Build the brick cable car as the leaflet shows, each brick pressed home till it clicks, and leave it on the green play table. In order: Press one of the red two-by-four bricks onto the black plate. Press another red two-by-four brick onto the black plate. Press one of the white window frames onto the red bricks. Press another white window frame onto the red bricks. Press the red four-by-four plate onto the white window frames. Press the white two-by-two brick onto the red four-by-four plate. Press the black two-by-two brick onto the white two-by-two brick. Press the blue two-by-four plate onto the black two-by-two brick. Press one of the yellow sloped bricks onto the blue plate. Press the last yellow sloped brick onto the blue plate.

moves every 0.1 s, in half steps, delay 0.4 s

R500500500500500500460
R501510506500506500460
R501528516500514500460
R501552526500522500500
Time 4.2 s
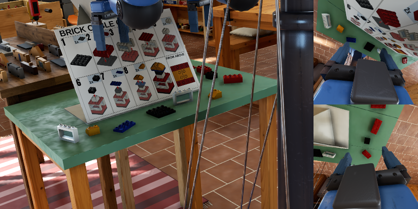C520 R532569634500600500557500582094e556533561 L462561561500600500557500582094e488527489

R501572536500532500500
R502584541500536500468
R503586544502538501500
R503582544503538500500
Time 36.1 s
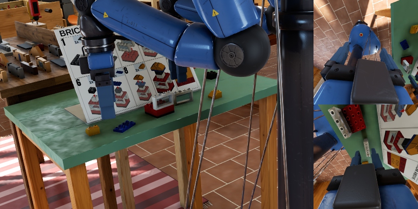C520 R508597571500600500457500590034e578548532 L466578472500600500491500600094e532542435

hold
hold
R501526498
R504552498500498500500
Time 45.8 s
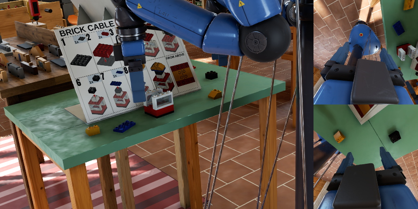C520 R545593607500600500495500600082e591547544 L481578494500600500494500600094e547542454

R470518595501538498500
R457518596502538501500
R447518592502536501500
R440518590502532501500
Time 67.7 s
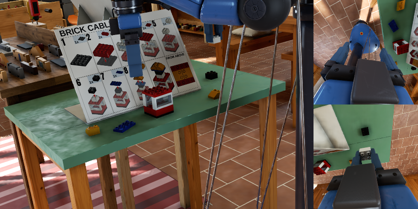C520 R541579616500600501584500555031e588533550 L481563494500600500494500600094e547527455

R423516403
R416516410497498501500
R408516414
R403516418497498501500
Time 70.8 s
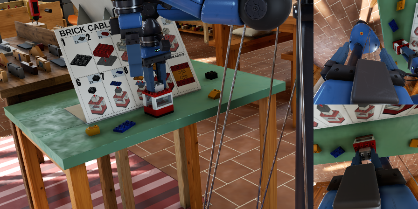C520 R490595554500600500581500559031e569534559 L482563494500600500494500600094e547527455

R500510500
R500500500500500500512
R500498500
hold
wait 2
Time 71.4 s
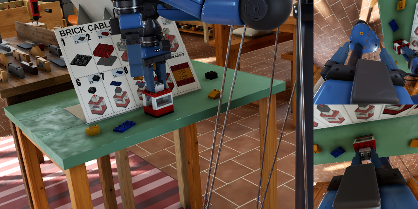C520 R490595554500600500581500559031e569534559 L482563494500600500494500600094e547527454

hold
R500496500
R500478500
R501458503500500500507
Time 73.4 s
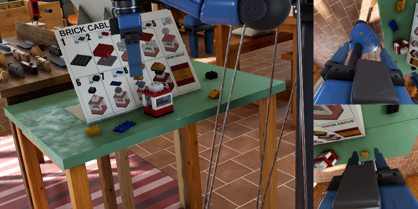C520 R530584598499600500583501556050e594533550 L481563494500600500494500600094e547527455

R505566583503502499500
R497566573
R496554545
R498538518
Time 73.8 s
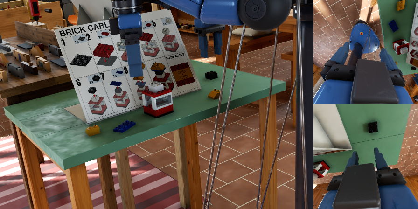C520 R538591618500600499584501554050e586534553 L481563494500600500494500600094e547527455

R499520504
hold
R500500500500500500500
hold
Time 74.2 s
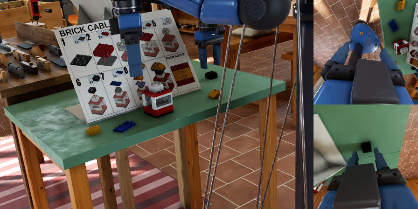C520 R538604631500600500584500554050e579534562 L481563495500600500494500600094e547527455

hold
hold
R502518501500498500500
R502536501500496500500
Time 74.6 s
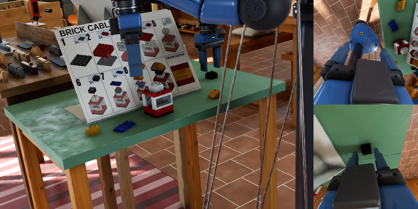C520 R538605631500600500584500554050e578534563 L481563494500600500494500600094e547527454

R502532501
R501520503
hold
R500502500
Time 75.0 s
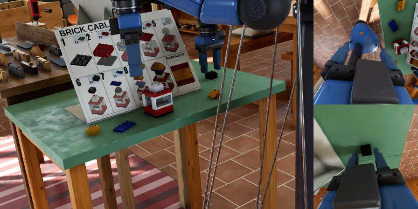C520 R538608631500600500584500555050e578534563 L481563494500600500494500600094e547527454

R501500498500500500460
R501500498500500500460
R500498500500500500460
R500498500500500500460
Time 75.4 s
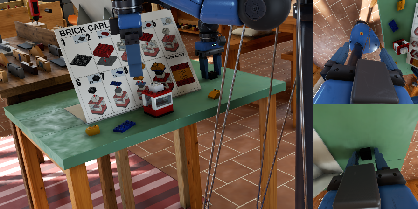C520 R538612631500600500583500555050e578534565 L481563494500600500494500600094e547527454

R500500500500500500467
hold
hold
hold
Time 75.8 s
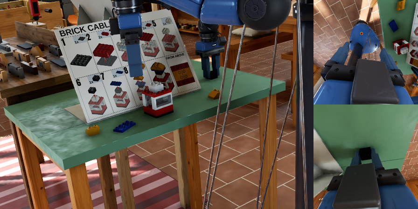C520 R538612631500600500583500555031e578534564 L481563494500600500494500600094e547527454

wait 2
R501482488
R502462472
R503450446
R501444423500498500500
R493442413
R483444411
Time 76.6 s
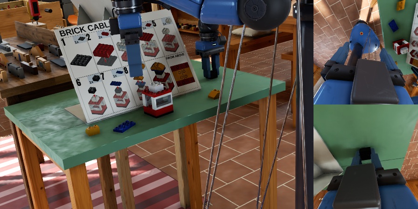C520 R538610630500600500583500555031e578534563 L481563494500600500494500600094e547527454

R468456411
R454470411497498501500
R442480415
R435484418497498501500
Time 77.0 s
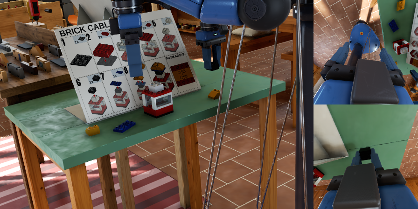C520 R537597613500600501583500556031e589533550 L481563494500600500494500600094e547527454

R429486423
R425484425499498502500
R422484426
R419486426500498500500
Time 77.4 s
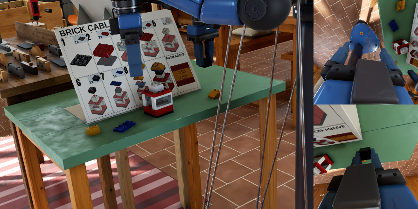C520 R527590594500600500582500557031e594533552 L481563494500600500494500600094e547527454

R422486426
R425486425497498501500
R431492424
R440500428
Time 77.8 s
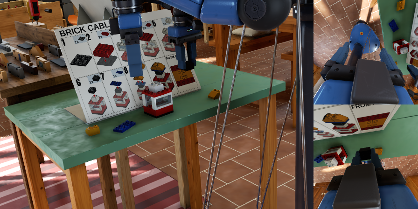C520 R512587580500600500582500558031e589534557 L481563494500600500494500600094e547527454

R456502444500498500500
R474502463
R488502482
hold
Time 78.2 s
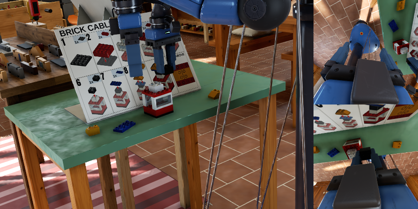C520 R495585561500600500581500559031e573534560 L481563494500600500494500600094e547527454

hold
hold
hold
hold
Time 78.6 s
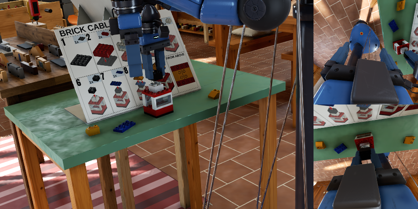C520 R490585554500600500580499559031e569534559 L481563494500600500494500600094e547527454

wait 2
R500508500
R500514500
R500514500
R500512500
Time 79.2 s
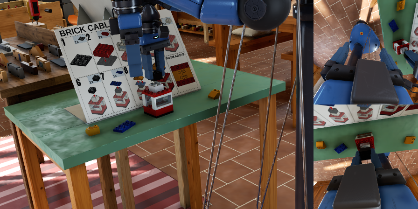C520 R490585554500600500580500559031e569534559 L481563494500600500494500600094e547527454

R500514500
R500516500
R500520500
R500522500
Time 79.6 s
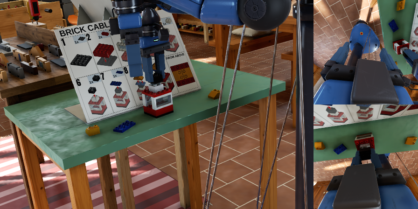C520 R490588554500600500580500559031e569534559 L481563494500600500494500600094e547527454

hold
hold
hold
R500510500500500500500
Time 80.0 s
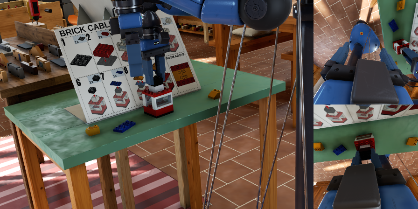C520 R490590554500600500580500559031e569533559 L482563494500600500494500600094e547527455

R502502501500500500512
R500500500
hold
R500498500
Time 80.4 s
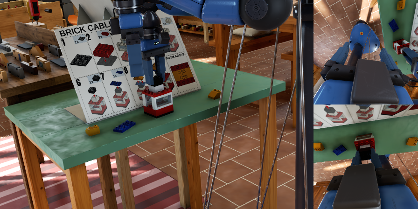C520 R490590554500600500580500559031e569534559 L482563494500600500494500600094e547527454

R502494501 L500500500
R500474500 L489504498500496500500
R498454496500498500539 L476508496500492500500
R487448487500494500500 L461512498500490500500
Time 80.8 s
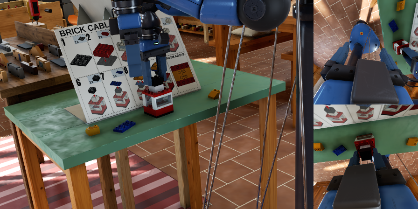C520 R489590554500600500580500559043e569534559 L481563494500600500494500600094e547527455

R472452474500488500500 L450516500500486500500
R449468454500478500500 L457514500500488500500
R433488435500470500500 L471508500500492500500
R438516439498472499500
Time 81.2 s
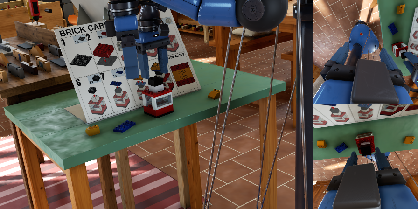C520 R489583554500600500580500560064e569534559 L478564494500600500490500599094e546528457

R451542450498478499500 L497500501
R461570462500482500500
R466590468499484502500
R470598470499486502500
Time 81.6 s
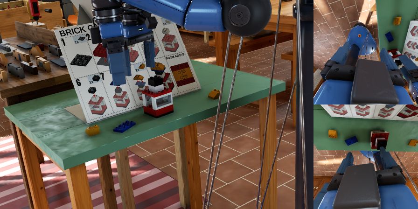C520 R476579541500600500566500575082e554530555 L470567494501600500482500598094e540531463

R474592475499490502500
R484570484499494502500 L498500499
R494546494
R498522499
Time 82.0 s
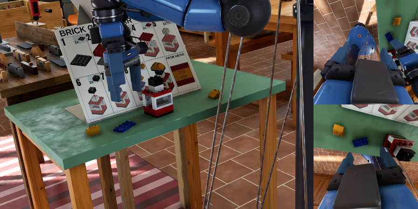C520 R468597533500600500556500583082e545527551 L470567494500600500482500598094e539531463

R502508501
R502500501500500500500
hold
hold
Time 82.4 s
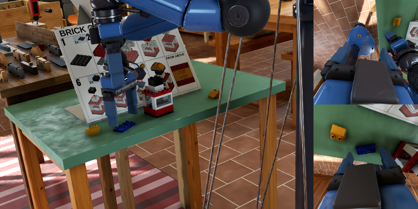C520 R465608531500600500554500584082e540524549 L469567494500600500482500598094e539531463

hold
R500514500
R502528501
R501524503
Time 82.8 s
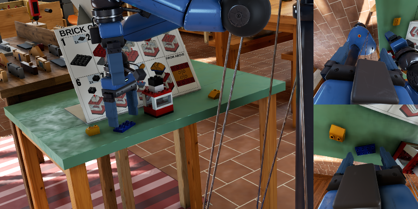C520 R466608531500600500554500584082e539524549 L470567494500600500482500598094e539531463

R499516502
hold
R501502498
hold
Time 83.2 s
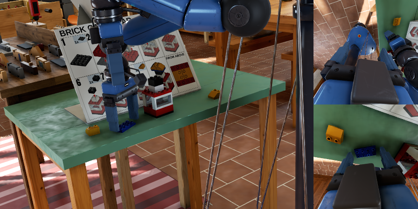C520 R466612531500600500554500584082e538523549 L470567494500600500482500598094e539531463

R500500500500500500460
R500500500500500500460
R500500500500500500460
R500500500500500500460
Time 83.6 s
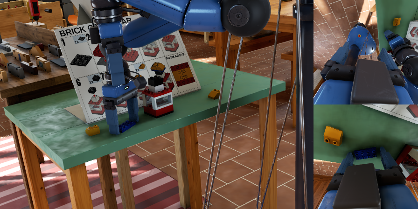C520 R466613531500600500554500584082e537522549 L470567494500600500482500598094e539531463

R500498500500500500460
R500498500500500500490
R500500500500500500490
R500500500500500500490
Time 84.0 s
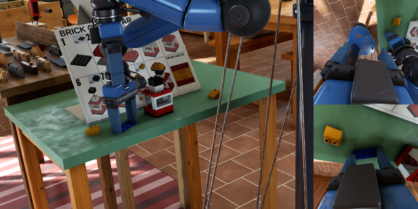C520 R466613531500600500554500584063e537522549 L470567494500600500482500598094e539531463

hold
hold
hold
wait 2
R504478505500502500500
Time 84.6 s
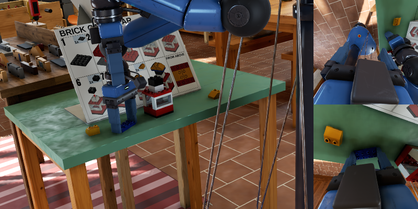C520 R466613531500600500554500584063e537522549 L470567494500600500482500598094e539531463

R510454509500504500500
R523432520500508500500
R532414531500514500500
R537406535500516500500
R539408536501516498500
R542424541501518498500
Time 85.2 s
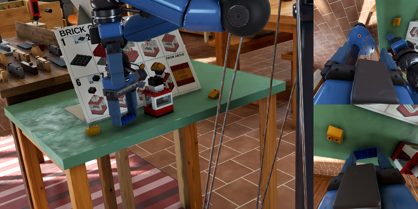C520 R467606533500600500556500583063e541524550 L469567494500600500482500598094e539531463

R546446546501522498500
R555474554501526498500
R559496559501526498500
R548504547500520500500
